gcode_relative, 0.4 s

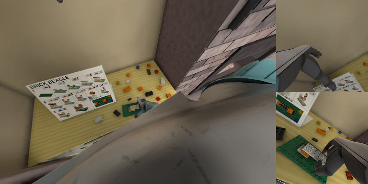R 288 -161 757, 2 15 -99, 96 -29 -3, 18, tips 17 24 107, 17 68 107, 6 45 62. L 542 -31 1323, 0 0 -100, -100 0 0, 96, tips 15 12 123, 21 -106 124, 4 -106 125. Base. Camera 100 -34 1417, 40 -25 -88, -53 -85 0

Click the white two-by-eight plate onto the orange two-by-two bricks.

T1 G91 G1 X-1.8 Y-1.9 Z6.1 A-7.2 B0.6 C0.0 S20.3
T1 M100 (index) 0.3 1.2 0.0
T1 M100 (middle) 0.0 -1.3 9.6
